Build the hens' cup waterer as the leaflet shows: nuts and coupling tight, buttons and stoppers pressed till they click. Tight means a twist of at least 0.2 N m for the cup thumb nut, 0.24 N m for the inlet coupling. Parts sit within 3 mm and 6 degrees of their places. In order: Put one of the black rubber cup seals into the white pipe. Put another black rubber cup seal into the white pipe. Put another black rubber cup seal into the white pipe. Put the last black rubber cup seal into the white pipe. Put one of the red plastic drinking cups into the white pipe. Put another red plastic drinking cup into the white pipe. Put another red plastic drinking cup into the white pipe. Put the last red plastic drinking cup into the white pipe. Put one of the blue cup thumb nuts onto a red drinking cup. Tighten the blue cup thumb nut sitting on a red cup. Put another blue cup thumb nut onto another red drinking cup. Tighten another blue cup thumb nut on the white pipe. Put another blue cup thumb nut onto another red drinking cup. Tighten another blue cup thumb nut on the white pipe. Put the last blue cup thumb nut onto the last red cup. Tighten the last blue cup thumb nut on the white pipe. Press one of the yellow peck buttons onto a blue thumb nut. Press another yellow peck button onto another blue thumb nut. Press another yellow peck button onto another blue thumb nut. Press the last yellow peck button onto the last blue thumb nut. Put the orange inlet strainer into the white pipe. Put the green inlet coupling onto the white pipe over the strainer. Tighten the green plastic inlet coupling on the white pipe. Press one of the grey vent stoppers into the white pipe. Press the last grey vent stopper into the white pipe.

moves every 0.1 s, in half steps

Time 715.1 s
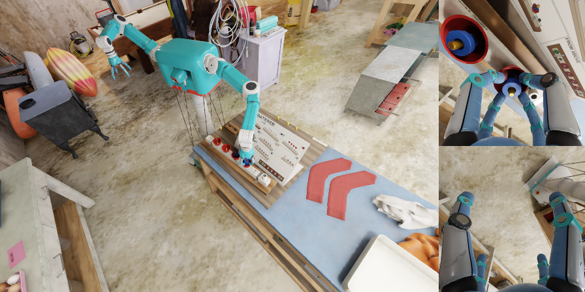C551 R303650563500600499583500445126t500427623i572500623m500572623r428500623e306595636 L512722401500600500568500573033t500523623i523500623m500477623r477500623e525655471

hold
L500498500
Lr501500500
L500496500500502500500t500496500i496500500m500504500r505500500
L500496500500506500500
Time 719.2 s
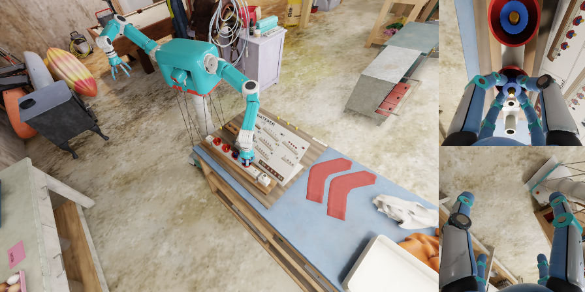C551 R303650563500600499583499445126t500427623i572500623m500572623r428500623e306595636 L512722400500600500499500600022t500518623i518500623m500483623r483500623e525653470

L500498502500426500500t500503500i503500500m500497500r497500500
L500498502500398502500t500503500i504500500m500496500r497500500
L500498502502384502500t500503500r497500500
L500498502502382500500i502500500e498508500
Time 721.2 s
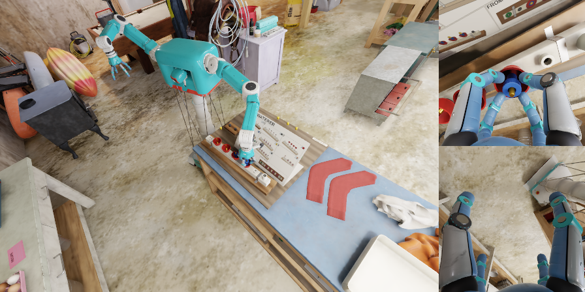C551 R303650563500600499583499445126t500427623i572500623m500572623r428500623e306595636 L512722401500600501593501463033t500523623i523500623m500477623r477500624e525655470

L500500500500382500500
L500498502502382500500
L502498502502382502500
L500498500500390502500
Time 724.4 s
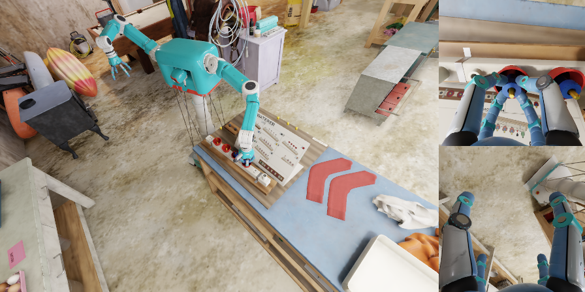C551 R303650563500600499583499445126t500427623i572500623m500572623r428500623e306595636 L512723401500600500400500509020t500517623i517500622m500483623r484500623e525654470

L502496500498610500500
L502496500498610500500
L500496500498610500500
L500496500498608500500
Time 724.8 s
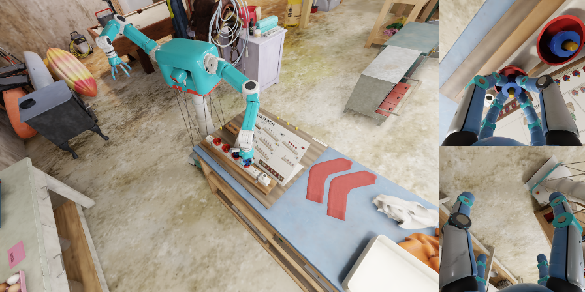C551 R303650563500600499583499445126t500427623i572500623m500572623r428500623e306595636 L512723401500600500439500580020t500517623i517500622m500483623r484500623e525653470

L500496500498608500500
L500496500498602500500
L500496500500564500500
L500496500500522500500i480501489m499521488r522501488
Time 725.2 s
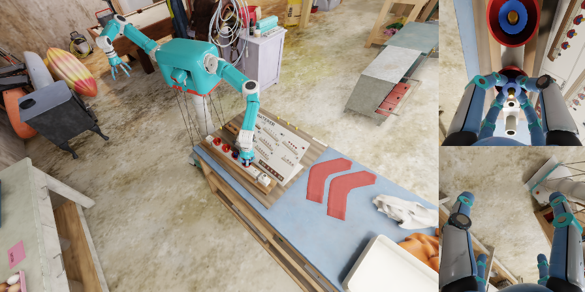C551 R303650563500600499583500445126t500427623i572500623m500572623r428500623e306595636 L512723401500600500503500600020t500517623i517500622m500483623r484500623e525653470

hold
hold
L500496500500496500500t500492496i489500495m500511495r511500495
L500496500500490500500t500501500i499500500m500501500r501500500
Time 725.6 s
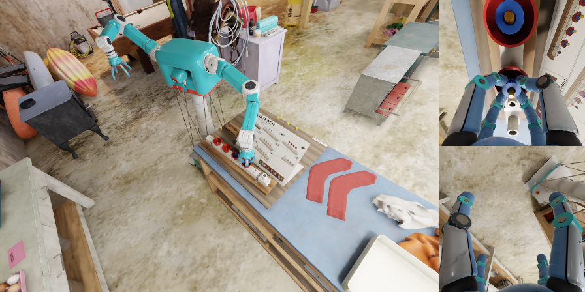C551 R303650563500600499583500445126t500427623i572500623m500572623r428500623e306595636 L512723401500600500503500600020t500517623i517500622m500483623r484500623e525653470

L500496500500476500500t500502500i501500500m500499500r499500500
L500498500500458500500t500503500i503500500m500497500r498500500
L500498502500428502500t500503499i504500499m500496499r497500499
L500498502502400502500t500503500m500496500r497500500
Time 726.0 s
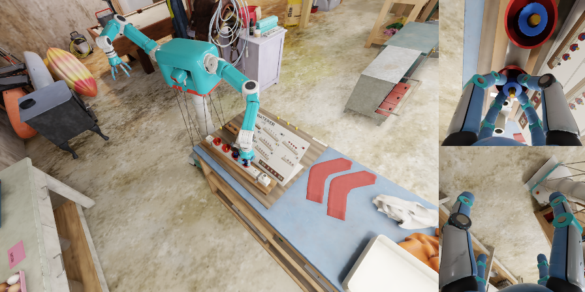C551 R303650563500600499583499445126t500427623i572500623m500572623r428500623e306595636 L512723400500600499470501595026t500520623i520500623m500481623r481500623e525653470

L500498502502388500500t500502500i502500500r497500500e498508500
L500498502502386500500m500498500r497500500
L502498502500386500500
L502498500500386500500t500501500i501500501m500498500r498500500
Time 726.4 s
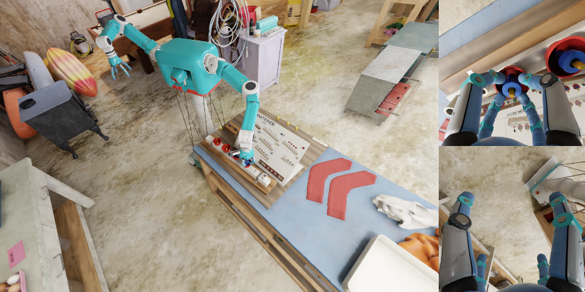C551 R303650563500600499583499445126t500427623i572500623m500572623r428500623e306595636 L512723400500600500408500540031t500522623i522500622m500478623r478500623e525654470

L500498502502386502500
L500498502502386502500
L500498500500386500500
L500496500500386500500
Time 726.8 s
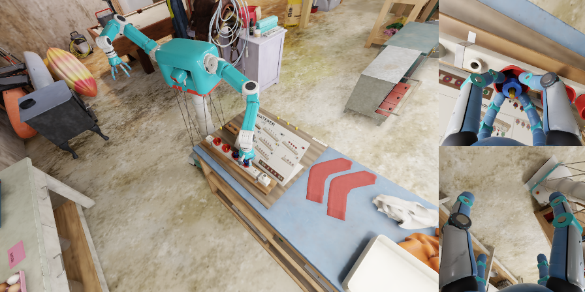C551 R303650563500600499583499445126t500427623i572500623m500572623r428500623e306595636 L512723400500600500410500456033t500523623i523500623m500477623r477500623e525654470

L502496502502386500500
L502498502502386500500
L500498500500386500500
L500498500500386500500
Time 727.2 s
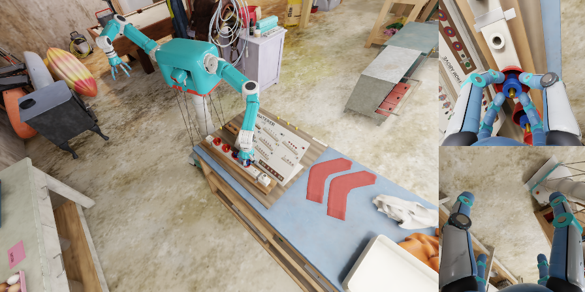C551 R303650563500600499583499445126t500427623i572500623m500572623r428500623e306595636 L512723400500600500475500403033t500523623i523500623m500477623r477500623e524654470

L500498502502386502500
L500498502502386502500
L500496500502386500500
L500496500502386500500e498508500
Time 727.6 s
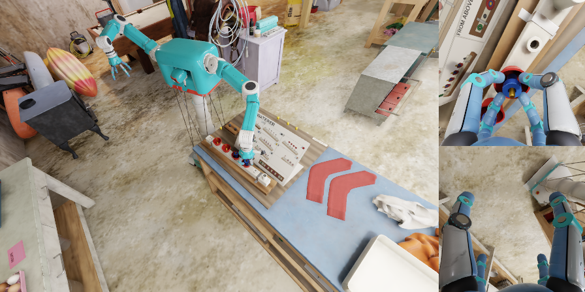C551 R303650563500600499583499445126t500427623i572500623m500572623r428500623e306595636 L512723400500600501558501418033t500523623i523500623m500477623r477500623e524654470

L500498502500386500500
L502500502500386500500
L502498500502386500500
L500498500502386502500
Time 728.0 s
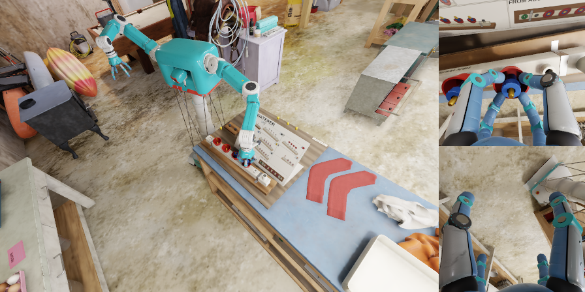C551 R303650563500600499583499445126t500427623i572500623m500572623r428500623e306595636 L512723400500600500600500491033t500523623i523500623m500477623r477500623e524655470

L500498502502386502500
L500496502502394500500
L500498502500434500500
L500498500
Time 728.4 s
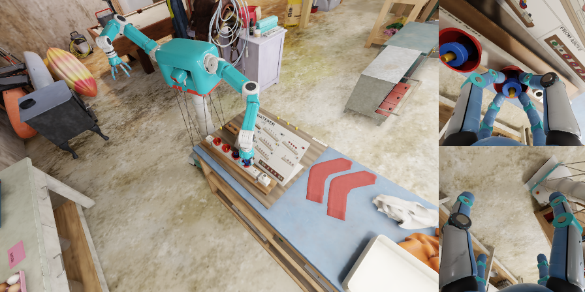C551 R303650563500600499583499445126t500427623i572500623m500572623r428500623e306595636 L512723401500600500581500558033t500523623i523500623m500477623r477500623e525655470

hold
hold
L500498502500504500500t500497500i495500500m500503500r504500500
L500498502500508500500t500496500m500504500r505500500
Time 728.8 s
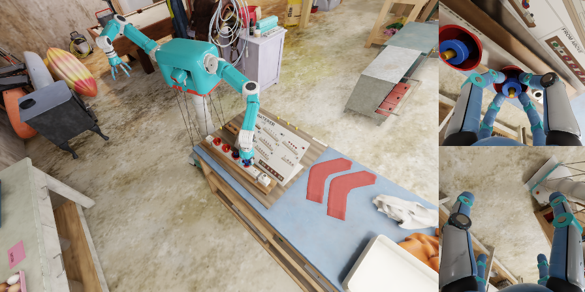C551 R303650563500600499583500445126t500427623i572500623m500572623r428500623e306595636 L512723400500600500581501559033t500523623i523500623m500477623r477500623e525655470

L502498502500522500500i495500500m500504500
L502498500500542500500t500496500i494500500m500504500r505500500
L500498500500568500500t500496500i499500499m500504500r503500500
L500498502498590498500t500496500i499500499m500505500r500500499
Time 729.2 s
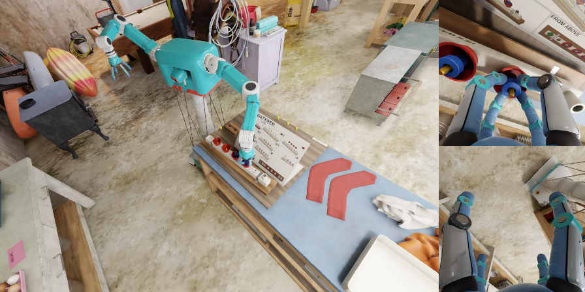C551 R303650563500600499583499445126t500427623i572500623m500572623r428500623e306595636 L512723400499600500595500530024t500518623i519500624m500481623r482500624e524655470

L500498502498598498500t500501500m500505500r499500499
L500496500500600500500t500495497i489500496m500508496r510500496
L500498500500602500500t500489494i481500491m500516491r519500492
L502498500498602500500t500484491i476500486m500522486r524500487
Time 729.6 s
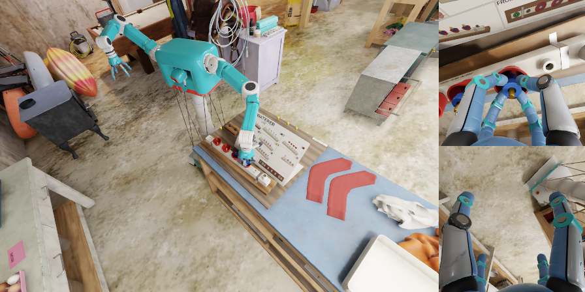C551 R303650563500600499583499445126t500427623i572500623m500572623r428500623e306595636 L512723400500600501590500456021t500517622i517500623m500483623r483500623e524655470

L502496502498602500500t500485492i477500487r522500488
L502496502498600500500m500521488
L500496500498600500500m500520488
L500496500498602498500
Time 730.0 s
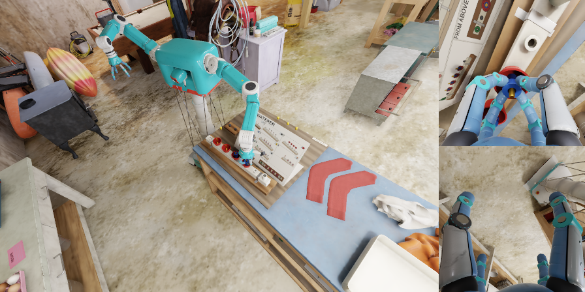C551 R303650563500600499583499445126t500427623i572500623m500572623r428500623e306595636 L512723400500600500535500406020t500516622i516500622m500484622r484500623e524654470

L500496500498602498500
L502496500498600500500
L502496500500600500500
L502496500498598500500
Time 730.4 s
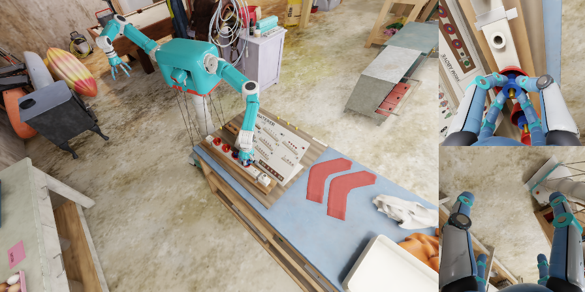C551 R303650563500600499583499445126t500427623i572500623m500572623r428500623e306595636 L512723400500600501460501408020t500516622i516500622m500484622r484500623e524654470

L500496500498582500500
L502496502498566500500
L502496500500556500500
L500496500500554500500
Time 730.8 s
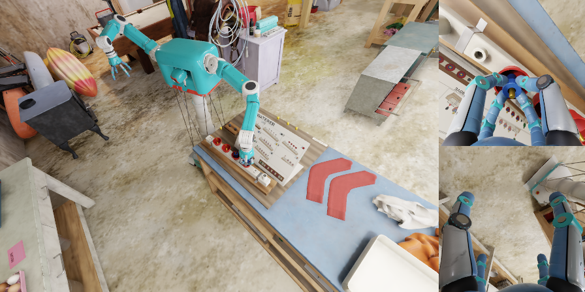C551 R303650563500600499583499445126t500427623i572500623m500572623r428500623e306595636 L512723400500600500418500442020t500516622i516500622m500484622r484500623e524654470

L500496500498554500500
L502496502498554500500
L502496500498556500500
L500496500500556498500
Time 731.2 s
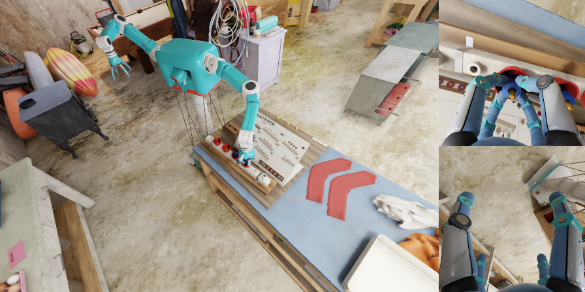C551 R303650563500600499583499445126t500427623i572500623m500572623r428500623e306595636 L512723400500600500402500480020t500516622i516500622m500484622r484500623e525654470

L500496500500554498500i478501488r522501487
L502496500498554500500
L502496502498554500500
L502496500500554500500
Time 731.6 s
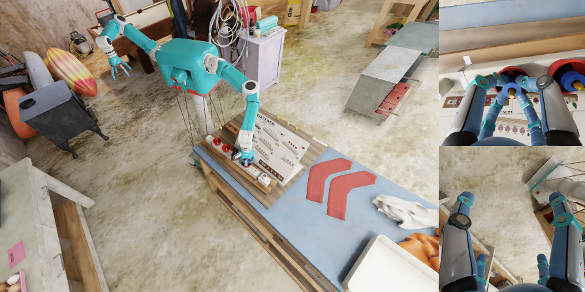C551 R303650563500600499583499445126t500427623i572500623m500572623r428500623e306595636 L512723401500600500401500516020t500517622i516500623m500484622r484500622e525654470

L502496500500556500500t500486493i477501487m500520489r522501487
L500496500498556500500
L500496500498556500500
L500496500500552500500i477501487r522501487
